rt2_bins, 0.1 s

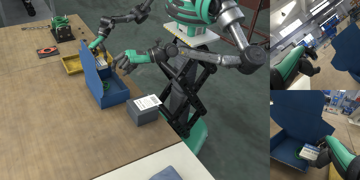R 494 -94 118, 0 44 -90, 100 0 0, 34, tips 15 11 124, 16 75 125, 6 45 62, -10 43 56, -22 42 51. L 525 251 282, 57 -21 -79, -74 27 -61, 34, tips 15 -23 124, 24 -71 125, 7 -71 125, -10 -40 66, -21 -40 60. Base. Camera 884 1063 893, -36 -69 -63, -89 46 0

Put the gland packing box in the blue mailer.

0 129 146 128 128 128 128 206 128 128 128 128 128 128 128 128 128 128 128 128 128 128 128 128 128 128 128 128 128 166 128 128 128 128 128 128 128 128 128 128 128 128 128 128 128 128 128 128
